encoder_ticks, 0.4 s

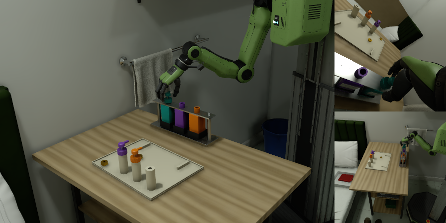R joints 12 6 112 -85 -15, 529 -211 917, 5 -25 -97, 98 19 0, 50, tips 15 14 124, 24 80 126, 7 79 125, -10 41 66. Torso joints 760. Base. Camera 1044 1237 1505, -30 -87 -40, -94 35 -5
2180,2114,3321,1087,1877,50,15,14,124,24,80,126,7,79,125,-10,41,66,760,0,0,2048

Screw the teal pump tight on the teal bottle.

2168,2112,3307,1115,1881,50,15,14,124,24,80,126,7,79,125,-10,41,66,760,0,0,2048
